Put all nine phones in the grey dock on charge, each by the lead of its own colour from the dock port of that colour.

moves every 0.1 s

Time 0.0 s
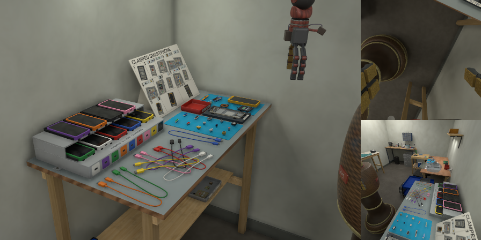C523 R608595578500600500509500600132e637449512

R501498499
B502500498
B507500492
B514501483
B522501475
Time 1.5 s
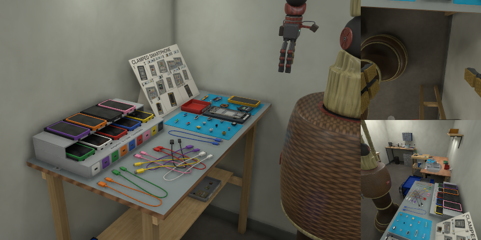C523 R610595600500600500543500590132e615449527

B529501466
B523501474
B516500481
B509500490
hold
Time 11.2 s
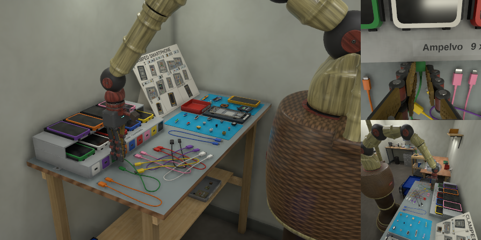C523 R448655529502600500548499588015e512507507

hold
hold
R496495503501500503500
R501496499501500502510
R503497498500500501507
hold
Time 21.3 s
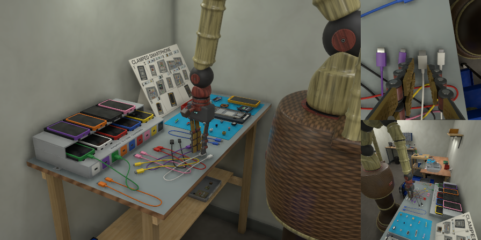C523 R520657544501600500575500434022e542486527

hold
hold
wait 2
R501499499
hold
R501499499
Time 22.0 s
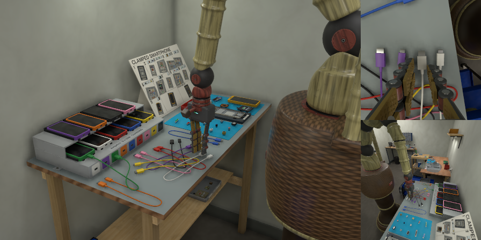C523 R521657544501600501575500434022e542486527

hold
hold
R500500498
R500501496
R500504496
R500506498
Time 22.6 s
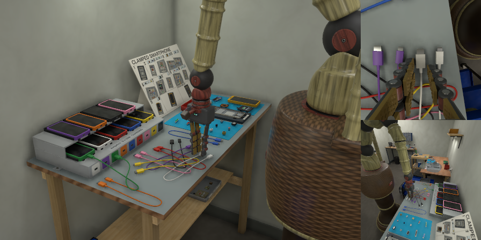C523 R520658542501600500575500434022e541487526

R501507500
R501505501500500500479
R501503501
R501501500
hold
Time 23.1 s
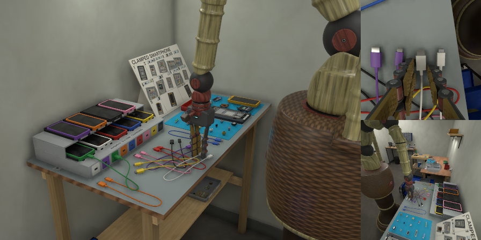C523 R520660543501600500575500434021e540489527

hold
hold
R502501499
hold
hold
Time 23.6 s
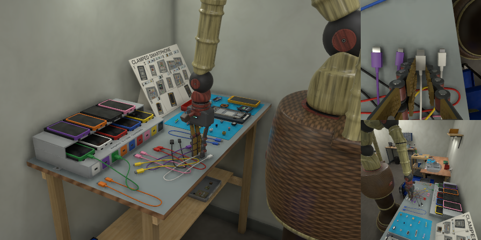C523 R520660543501600501575500434015e540489527

R502488498
R501475497
R496460493
R495454486
R490454479499497500500
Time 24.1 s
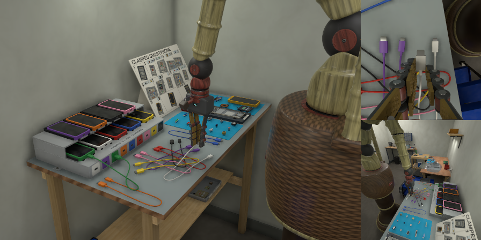C523 R518645539501600501575500434015e544478521

R487457474499494500500
R484459471499493500500
R484460470499494500500
R485460470499495500500
R485460471499495500500
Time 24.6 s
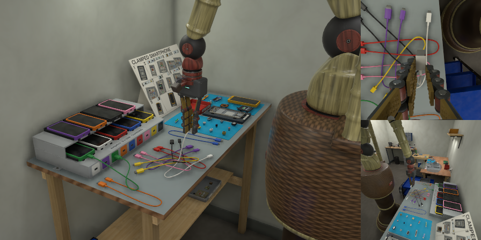C523 R511625524501600501582500442015e550462506

R485459471499494500500
R485458472499495499500
R487457473499495499500
R487455476499495500500
R488453478499493501500
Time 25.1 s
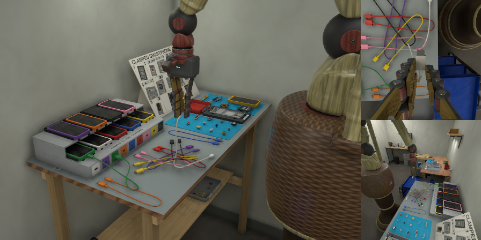C523 R503604511501600501587500450015e560451493

R490452480499492500500
R491451482499490500500
R492451484499489500500
R492450486499488500500
R494449487499489499500
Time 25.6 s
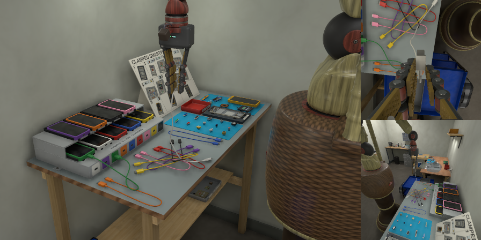C523 R498580502500600501594500467015e573441485

R494448489499489499500
R495448489499489500500
R494448489500489500500
R495449489500490500500
R495449490499490500500
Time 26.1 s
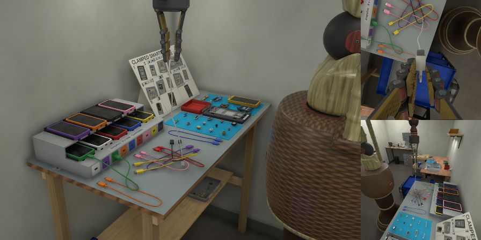C523 R495555496500600501599500485015e585435481

R495450490499490500500
R495454491500491500500
R496460492500492499500
R498469494499493499500
R499478496499495500500
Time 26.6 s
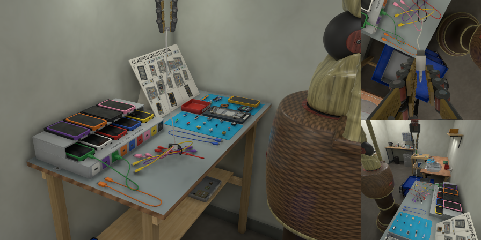C523 R492535492501600500600499499015e591433479

R500488498
hold
hold
R502499501
hold
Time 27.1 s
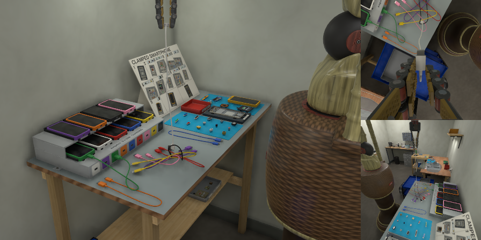C523 R492534492501600500600499500015e591433479

hold
hold
R503498501
hold
hold
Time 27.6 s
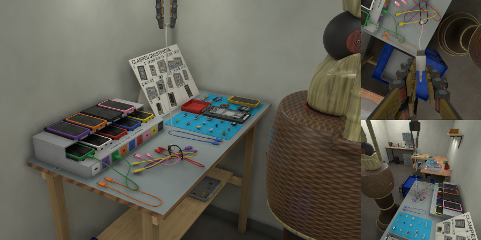C523 R492534492501600500600499500015e592432479

hold
hold
R502510504
R503521508
R505527514
